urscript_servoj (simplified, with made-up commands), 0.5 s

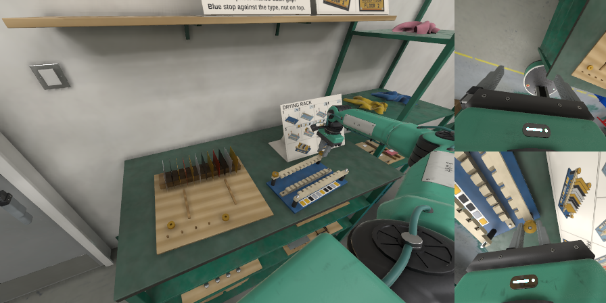R joints 67 84 -79 62 -86 79 -95, 456 -808 87, 0 1 -100, 95 -31 0, 27. L joints 98 55 -87 107 97 -98 53, 553 287 264, 0 0 -100, 0 -100 0, 110. Torso joints 626. Base. Head -32 38. Camera 128 -47 629, 67 -41 -62, -53 -85 0
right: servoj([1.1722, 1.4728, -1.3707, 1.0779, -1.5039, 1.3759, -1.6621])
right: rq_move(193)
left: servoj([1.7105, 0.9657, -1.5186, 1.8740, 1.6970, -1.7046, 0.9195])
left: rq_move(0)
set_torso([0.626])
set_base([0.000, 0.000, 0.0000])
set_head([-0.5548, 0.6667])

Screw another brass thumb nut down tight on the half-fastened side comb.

right: servoj([1.1459, 1.4680, -1.3404, 1.0735, -1.5134, 1.3806, -0.5287])
right: rq_move(220)
left: servoj([1.7102, 0.9647, -1.5189, 1.8733, 1.6968, -1.7046, 0.9197])
set_base([0.000, 0.000, -0.0002])
